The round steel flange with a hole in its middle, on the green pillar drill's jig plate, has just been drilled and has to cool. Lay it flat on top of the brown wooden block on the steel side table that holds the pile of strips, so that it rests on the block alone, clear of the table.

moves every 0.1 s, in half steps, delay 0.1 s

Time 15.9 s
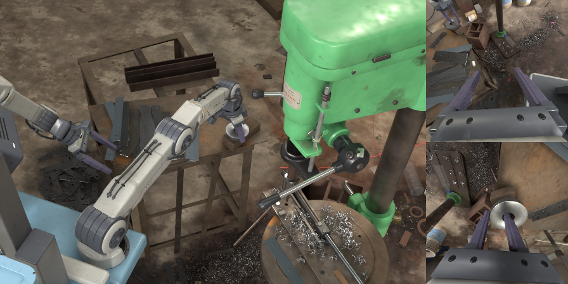C548 R529885598521597510465498594032e475811531 L427850542568573501494506400080e354745509

hold
R499502502500500500510
R499502502500500500508
hold
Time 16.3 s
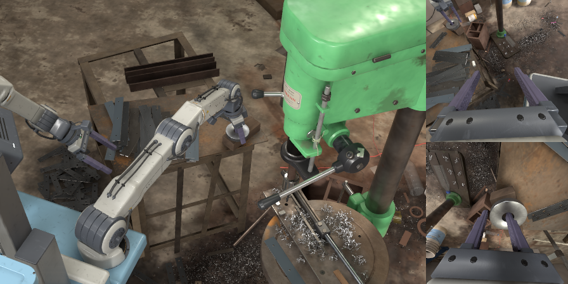C548 R529885598521597510465498594042e475812531 L427850542568573501494506400080e354745509

R500502500
R500500500
R500490500
R500474500
R500450500505498498500
R499434497510498496540
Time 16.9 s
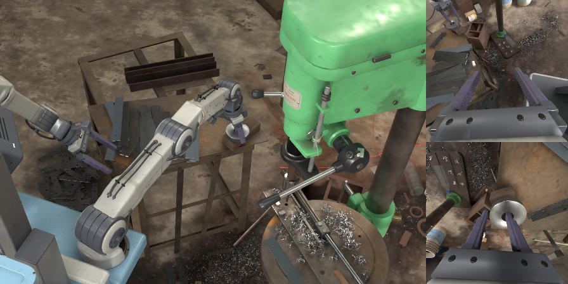C548 R529884598521597510465498594040e475812531 L427850542568573501494506400080e354745509

R493420491516498493500
R485414483519498490500
R475416471522496489500
R469426460524496488500
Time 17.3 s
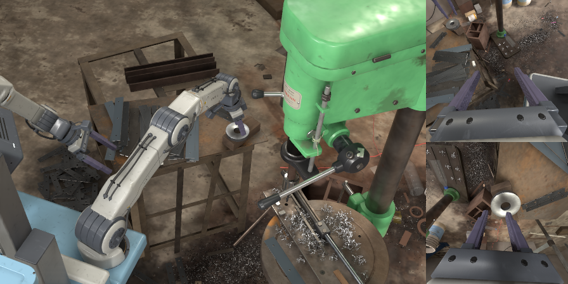C548 R529872597524595518463492593040e473794527 L427850542568573501494506400080e354745509

R467446454521496491500
R468464457516498493500
R477482471508498497500
hold
